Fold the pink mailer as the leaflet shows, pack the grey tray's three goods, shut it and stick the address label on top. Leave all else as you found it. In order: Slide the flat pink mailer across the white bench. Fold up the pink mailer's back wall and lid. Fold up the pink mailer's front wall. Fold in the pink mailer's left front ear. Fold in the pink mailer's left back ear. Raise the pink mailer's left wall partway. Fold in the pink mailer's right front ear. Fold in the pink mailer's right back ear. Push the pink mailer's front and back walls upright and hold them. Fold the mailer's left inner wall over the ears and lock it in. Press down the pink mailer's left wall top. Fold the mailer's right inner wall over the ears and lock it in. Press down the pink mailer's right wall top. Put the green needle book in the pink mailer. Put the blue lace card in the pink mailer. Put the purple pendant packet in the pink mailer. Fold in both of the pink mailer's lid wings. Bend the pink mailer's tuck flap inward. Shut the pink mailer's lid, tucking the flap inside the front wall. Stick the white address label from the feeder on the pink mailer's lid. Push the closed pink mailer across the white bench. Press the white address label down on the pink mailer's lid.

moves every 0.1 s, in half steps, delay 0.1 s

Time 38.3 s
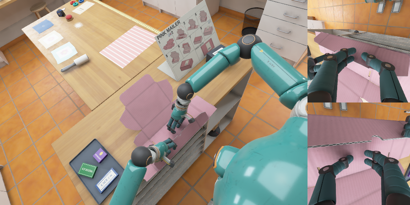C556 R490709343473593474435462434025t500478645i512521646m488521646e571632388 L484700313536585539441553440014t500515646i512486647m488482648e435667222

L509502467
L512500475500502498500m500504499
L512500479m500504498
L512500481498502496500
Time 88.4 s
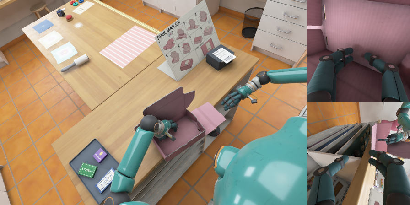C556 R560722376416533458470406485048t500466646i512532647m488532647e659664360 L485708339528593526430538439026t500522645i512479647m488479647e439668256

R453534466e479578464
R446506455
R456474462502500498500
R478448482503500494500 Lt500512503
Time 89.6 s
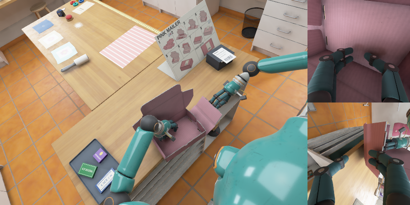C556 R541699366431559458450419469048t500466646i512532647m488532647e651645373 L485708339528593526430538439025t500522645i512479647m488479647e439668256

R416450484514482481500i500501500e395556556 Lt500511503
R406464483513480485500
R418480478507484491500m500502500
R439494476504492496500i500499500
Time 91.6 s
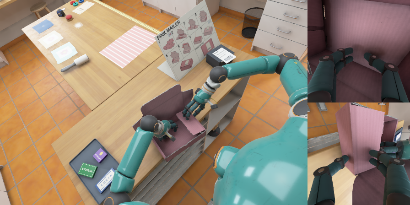C556 R511697353446576465436436459050t500466646i512533647m488534647e616662387 L485708339528593526430538439025t500521645i512479647m488479647e439668256

hold
hold
R496506498513500489500t500505500i500495500m500495500
R491510495524500478500
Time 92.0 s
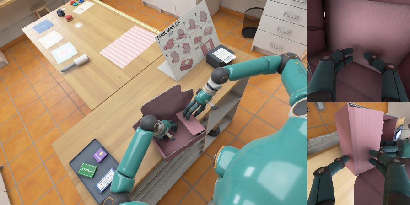C556 R511697353445576466435435460050t500466646i512533647m488533647e616662386 L485708339528593526430538439025t500521645i512479647m488479647e439668256

R489512495529502471500t500505500m500495500 Lt500511503
R492518497527502471500t500506500i500495500m500494500
R494520497527502471500t500501500i500501500m500494500
R494524499525504471500i500501500m500494500
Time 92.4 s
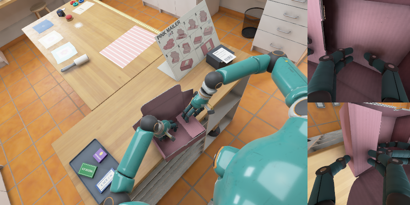C556 R510700352460590482425456451040t500472646i512529647m488528647e603659389 L485708339528593526430538439025t500521645i512479647m488479647e439668256

R492526499523504470500t500505499i500497499m500497499
R494530499523504468500t500507498i500494499m500496499
R496528500521504470500
R496528500517504472500t500505499m500496500
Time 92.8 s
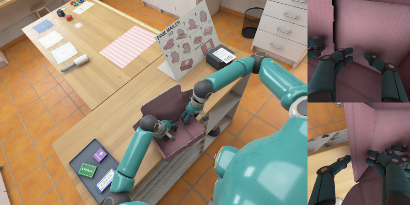C556 R509705352480598500417483447034t500474645i512527646m488524646e586658389 L485708339528593526430538439025t500521645i512479647m488479647e439668256

R496524500514502475500t500505499i500497500m500496499
R496518500512502479500t500506499i500497500m500495499
R498512500507502487500t500507499i500496500m500495499
Rt500508498i500496499
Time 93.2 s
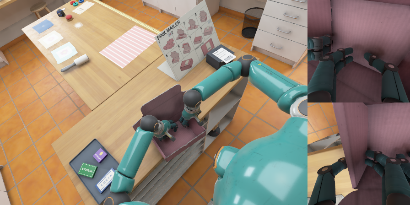C556 R510709352498599512414505449028t500477645i512523646m488521645e573657386 L485708339528593526430538439025t500521645i512479647m488479647e439668256

R500504502t500509498i500495499m500496500
R500504502t500509498i500495499m500495500
Rt500510498i500494499m500493499 Lt500511502
R500504500t500510497i500493498m500492498
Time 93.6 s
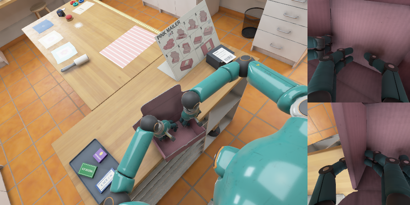C556 R510709353500599513414507449023t500480645i512521646m488520646e572657386 L485708339528593526430538439025t500521645i512479647m488479647e439668256

Rt500512496i500492497m500490497
Rt500513495i500491497
Ri500490497m500489497
Rt500514495m500489497 Lt500511503
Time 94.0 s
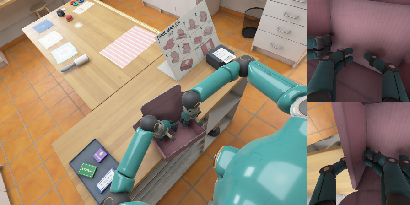C556 R510709353500599513414507449022t500480645i512520645m488519646e572657386 L485708339528593526430538439025t500521644i512479647m488479647e439668256

hold
R500504500t500516494i500490497m500489496 Lt500511504
R502504502496500502500
R504502504495498507500t500517493i500488496m500487496
R506500503493498507500
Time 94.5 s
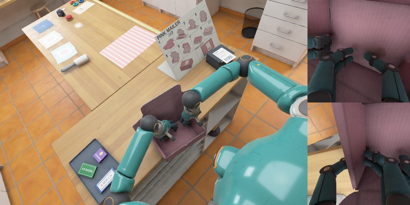C556 R510709353499599513414506449020t500481644i512519645m488518646e573657386 L485708339528593526430538439025t500521645i512479647m488479647e439668256

R504500504493500507500t500518493i500486495m500485495
R504500504495500509500i500484494m500483494
R504498502495498509500t500517493i500484494m500482494
R502496502495498509500t500517492i500484494m500482493
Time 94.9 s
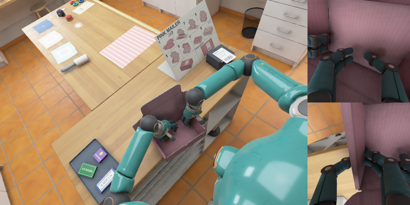C556 R511709353494599509414499448015t500485644i512518645m488517646e578658387 L485708339528593526430538439025t500521645i512479647m488479647e439668256

R502496500493498509500
R500494500493500509500t500517493i500489496m500487495
R500494500
R498498500504500496500i500491497
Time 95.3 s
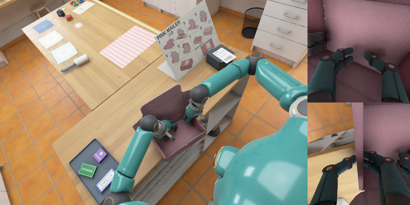C556 R512709354488599505415492448004t500489643i512510643m488510644e584658388 L485708339528593525430538439025t500521645i512479647m488479647e439668256

R496502498511500485500t500517492i500489496m500487495
R494504499512502479500m500486495
R496506500512504479500e451488489
R498508500
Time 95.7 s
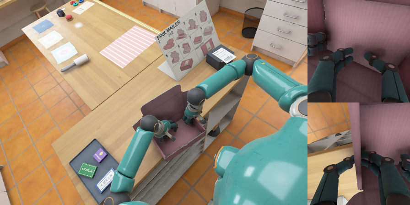C556 R512709354496599510415502448004t500489644i512510644m488510645e577658387 L485708339528593526430538439025t500521645i512479647m488479647e439668256

hold
R500510502500500498500t500519490
hold
hold
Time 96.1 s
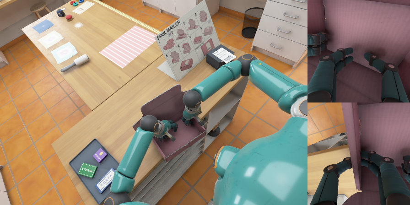C556 R512709353501599513414508449004t500489644i512510643m488510645e574656386 L485708339528593526430538439025t500521645i512479647m488479647e439668256

L500472498t500515502i500496500m500496500
L498428500t500525501i500488500m500488500
R500508502 L496396502t500524498i500480500m500480500
R496508504 L492396499i500477500m500477500
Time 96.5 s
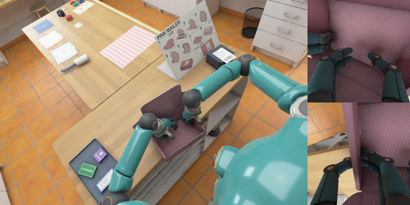C556 R512709353501599513415508449003t500489644i512510643m488510645e574656386 L485701339528593525430538439042t500535647i512476647m488476647e438664257

R484508520500496498500 L472410485t500507499
R469508535500492498500 L449428471t500501500
R462508542500490498500 L428454457t500499500
R460508542500490500500 L417474450
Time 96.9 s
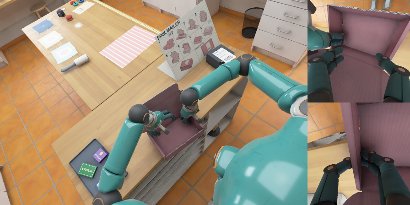C556 R508709357501599513416508446004t500489644i512510644m488510645e573655386 L479682335528593525430538439079t500550645i512454647m488454647e435654255

R460508544502490500500 L413486446496500502500
R460508546502490500500 L412488444493500507500
R460508546500488498500 L416488444491498509500e487468443
R460508544500488498500 L416490442489498511500
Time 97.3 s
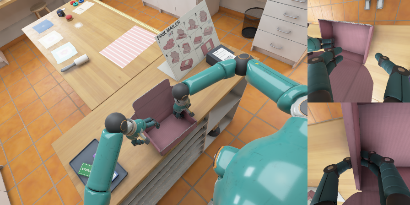C556 R500709366500599514421508440004t500489644i512510644m488510645e570654385 L461677324526594524430535438079t500549645i512453647m488453647e431650241

R460508544500490500500 L416490442487500513500
R464508542502490500500 L423490445487500513500
R479508528 L452496464491498509500
L483500488
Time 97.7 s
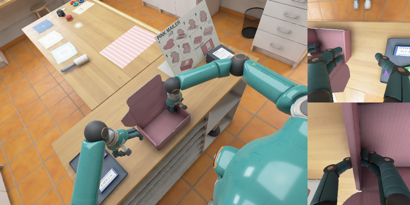C556 R491709374499599513426508433004t500489644i512510644m488510645e565653384 L444675311517597516427524435079t500549645i512453647m488453647e429643231

R500508504 L498502500498500500500
hold
Rt500514494i500492498m500490496 L496500498
Rt500505498i500497499m500496499 L466496477495500507500
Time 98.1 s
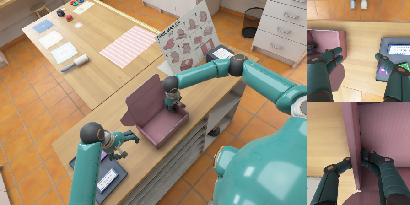C556 R490709375499599514426508433004t500489644i512510644m488510645e564653384 L441675309516598514427521435079t500549645i512453647m488453647e429643230

Rt500499500i500501500m500501500 L433492452489500511500
Rt500498500i500502500m500502500 L418490441487498513500
R502504502498500500500t500497500i500503500m500503500 L420492441487498513500e503458464
R512490495488500503500t500496500i500504500m500504500 L435494452489500511500e503460470
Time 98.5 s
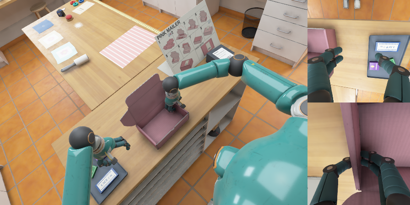C556 R490709375499599514426509433007t500487644i512511644m488511645e564653384 L430673301509599509427513433079t500549645i512453647m488453647e429639225

R521472486478500506500t500490501i500511502m500511501 L450492462493500509500e504476480
R526464481473500509500i500511502 L459494470493498509500e503488488
R525458484473498509500t500493501i500508502 L463496473493498509500
R519448492482498504500 L476502482
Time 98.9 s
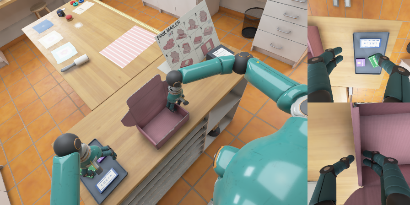C556 R494704373494600501427496432023t500479645i512520645m488520646e570652386 L417671292502600503427503432079t500549645i512453647m488453647e430633220

R510430503t500498500
R515450515m500501500
R522484522
R517506514
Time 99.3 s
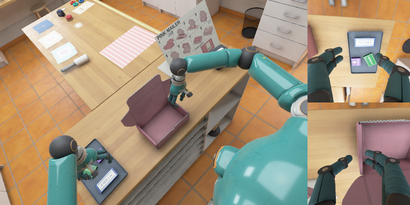C556 R497692373492599494427490432030t500476645i512523646m488523646e575647388 L414672290500600501427500432079t500549645i512453647m488453647e430633219

R507516505
R500524500
R498524498
R498520498i500501501m500501501
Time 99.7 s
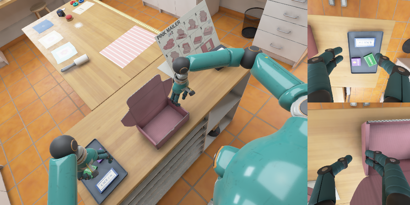C556 R499695375492599493427490432030t500475645i512523646m488523646e577649389 L414672290500600501427500432079t500549645i512453647m488453647e430633219

R498522498
R500524498i500503502m500503502
R500524500i500505502
Ri500506503m500505503
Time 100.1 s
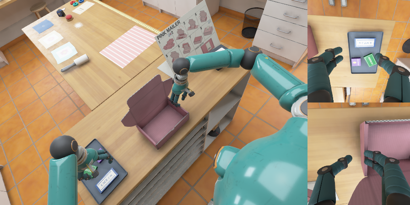C556 R499695374491599493428488432028t500475645i512520645m488520645e577649389 L415672290500600501427500432079t500549645i512453647m488453647e430633219

Ri500507503m500506503
R502524502i500508504m500507503
Ri500509504m500508504
Ri500509504m500509504
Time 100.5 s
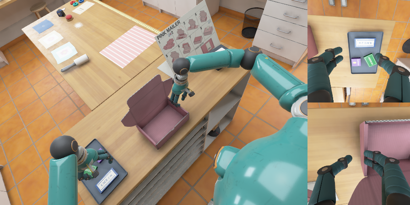C556 R499695374491599493428488432028t500475645i512520645m488520645e577649389 L415672290500600500427500432079t500549645i512453647m488453647e430633219

Ri500510504
Ri500510504m500509504 L496498502
Ri500511504m500509504
Rm500510504
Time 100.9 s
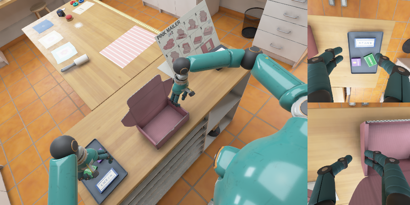C556 R499695374491599492428488432029t500475645i512521645m488522646e577649389 L415672290500600501427500432079t500549645i512453647m488453647e430633219

Ri500511504 L496500504
Ri500511504m500510503
Ri500512504m500510503
hold
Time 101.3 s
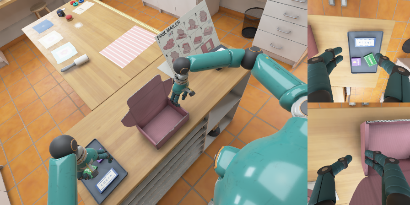C556 R499695375491599493428488432030t500475645i512522646m488522646e578649389 L414671290500600501427500432079t500549645i512453647m488453647e430633219

R504508500m500511503 L488506503500508500500t500508500i500492500m500492500
R512474503i500513504e507476505 L472514507500524500500t500513500i500486500m500486500
R518450504502492498500 L461520510500534498500t500513500
R521442510504480500500i500498499m500497499 L459518508500536500500
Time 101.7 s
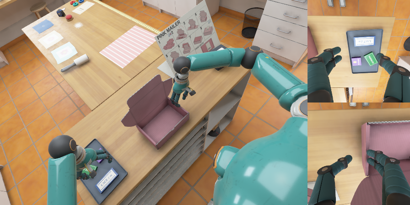C556 R500693375492599492427489432038t500475645i512531649m488531649e578648389 L412673291500600500422500438091t500555646i512447647m488447647e430634220

R523462510504472498500i500492497m500492498 L461522508500536500500
R521478512504468498500i500491497m500492497 L459524510500536500500
R517486512504464500500i500494498m500495498 L457524510500538500500
R517488510506464499500 L457522510500538500500
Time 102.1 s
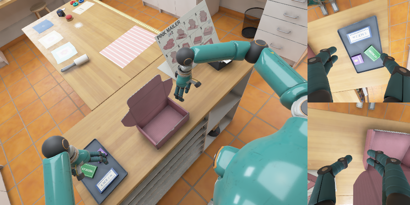C556 R505684377494600494441491420034t500475645i512527648m488526648e581642390 L403677293501600501408501461106t500563646i512439647m488439647e429636225

R517490508506466499500m500499500 L461522510500536500500
R517490508504466500500 L461524508500536500500
R515490511504464498500 L459524508500536500500
R515490513504464498500 L459522510500538502500
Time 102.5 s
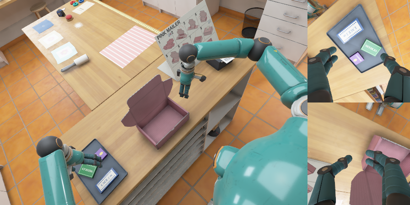C556 R509681379494600497464495407032t500475645i512525647m488524647e584640391 L394681295501600501401501487106t500563645i512439647m488439647e429638230

R513490513504464500500 L459524510500538502500
R511488513504466500500 L459530510500536500500
R507488515504466500500 L465546509500532500500
R504488518504466500500 L472570507500524500500
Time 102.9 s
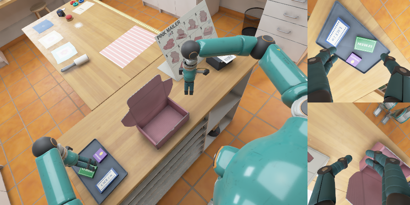C556 R512678382496600499490498400032t500475645i512525647m488524647e586639391 L385686297501600501401501515107t500563645i512439647m488439647e430639238

R498490520504464500500 L484568501498514502500
R494488523506464499500 L492536501500506502500
R490488523506464499500 L498508500
R485488528504466500500 L502502500500500500500
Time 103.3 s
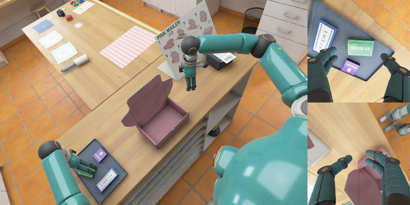C556 R512676386496600501517502401032t500475645i512525647m488524647e586637391 L381698298501600500404500527107t500563645i512439647m488439647e430644242

R481490530504466500500
R479490530506466499500
R479488530506464499500 L500500500
R479486530506464499500
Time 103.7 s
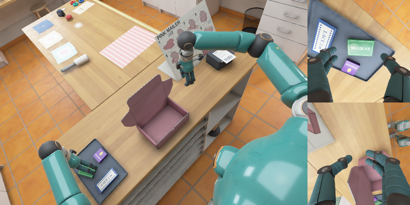C556 R508673392495600503541505409032t500475645i512525647m488524647e583635391 L381698298500600500404500527107t500563645i512439647m488439647e430644242

R479488530504464500500
R477488530504464500500
R482492526504474500500
R493496513504488500500
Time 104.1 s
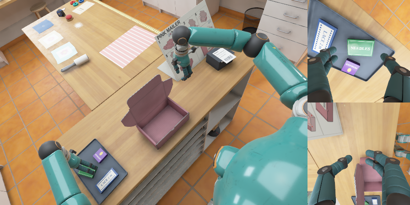C556 R503670399494600505564508424032t500475645i512525647m488524647e578633390 L381698298500600500404500527107t500563645i512439647m488439647e430644242

hold
hold
hold
hold
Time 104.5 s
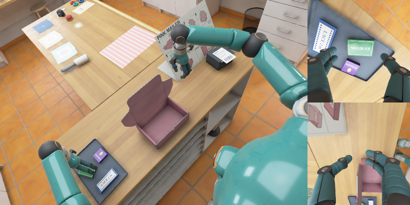C556 R502670400494600507568509427032t500475645i512525647m488524647e577633390 L381698298500600500404500527107t500563645i512439647m488439647e430644242

hold
L502502498
hold
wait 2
L496530500t500497500i500501500m500501500
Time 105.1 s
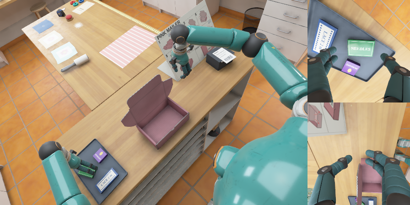C556 R502670400494600507568509427032t500475645i512525647m488524647e577633390 L381698298500600500404500527107t500563645i512439647m488439647e430645242

L494556501t500492501i500505501m500505501
L496558500t500496500i500502500m500501500
L498538498t500493501i500505501m500505501
L500522500t500503499i500499499m500498499
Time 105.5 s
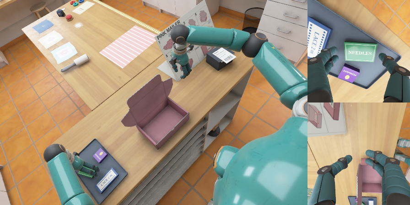C556 R502670400494600507568509427032t500475645i512525647m488524647e577633390 L380707298501600500404501527099t500558646i512442647m488442647e431649243

L500510500t500499500i500502500m500502500
Lt500504499i500498499m500498499
Lt500502500
hold
Li500499500
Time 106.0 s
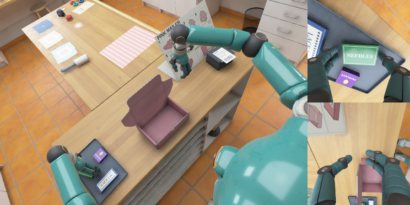C556 R502670400494600507568509427032t500475645i512525647m488524647e577633390 L380710298501600500404501527101t500559646i512442647m488441647e431650243

Lt500495500i500505500m500504500
Lt500494500m500505500
Li500505500m500505500
Li500505500m500505500
Li500505500m500505500
Lt500499500i500505500m500505500
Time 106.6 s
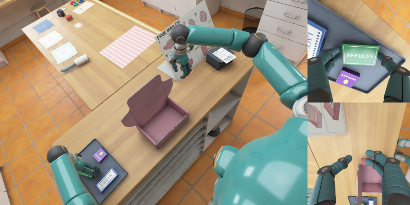C556 R502670400494600507568509427032t500475645i512525647m488524647e577633390 L380710298501600500404500527090t500554646i512448646m488447646e431650243

Lt500497500i500505500m500505500
Lt500496500i500505500m500505500
Lt500496500i500505500m500505500
Lt500501500i500501500m500505500
Lt500497500i500503500m500502500
Lt500491500i500506500m500505500
Lt500485500i500510500m500509500
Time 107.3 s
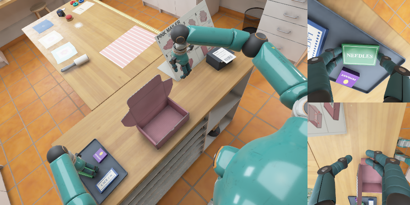C556 R502670400494600507568509427032t500475645i512525647m488524647e577633390 L380710298501600500404500527082t500552645i512453646m488453646e431650243

Lt500485500i500511500m500510500
Lt500484500i500513500m500512500
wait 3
L500458500
L502416502500498500500e493454493
L517398506500494500500
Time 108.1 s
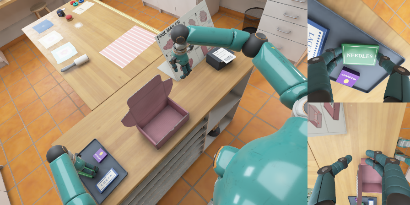C556 R502670400494600507568509427032t500475645i512525647m488524647e577633390 L380707298501600500404501527080t500551646i512454647m488454647e431649243

L537414513500486500500
L562442522500476500500
L583468530500468500500
L596486533500464500500
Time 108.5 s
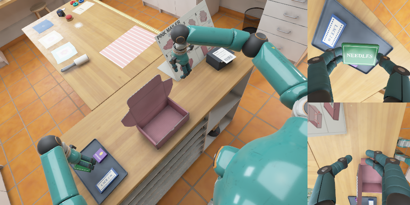C556 R502670400494600507568509427032t500475645i512525647m488524647e577633390 L388689301500600501401500517080t500551646i512454647m488454647e430640239

L598490533500464500500
L598492533500464498500
L596492535500464498500
L596494535500464498500e501502514
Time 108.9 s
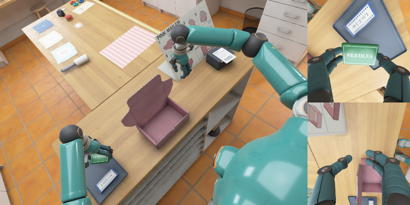C556 R502670400494600507568509427032t500475645i512525647m488524647e577633390 L408686307499600500400499490080t500551646i512454647m488454647e429642236

L598492533500464500500
L596490533502464500500e502492524
L596492535502464498500e503486530
L596492537500464498500e506490542
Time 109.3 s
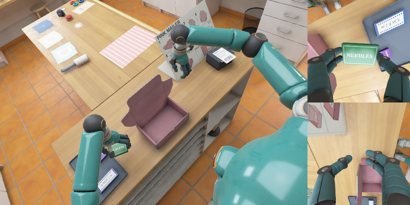C556 R502670400494600507568509427032t500475645i512525647m488524647e577633390 L429684314499600500406500465080t500551646i512454647m488454647e430642240

L594494541500468500500
L587494554500474500500e514492565
Re502494500 L580498565500480498500e521482574
L575498573500484498500e528488582
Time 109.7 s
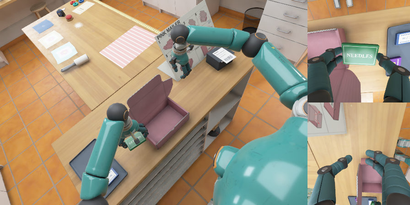C556 R502670400494600507568509427032t500475645i512525647m488524647e577633390 L449683323500600500417500444080t500551646i512454647m488454647e432640252

L571498576502488500500e534496585
L571504576500490500500e540502585
L569502576502490500500
L563516570502490500500
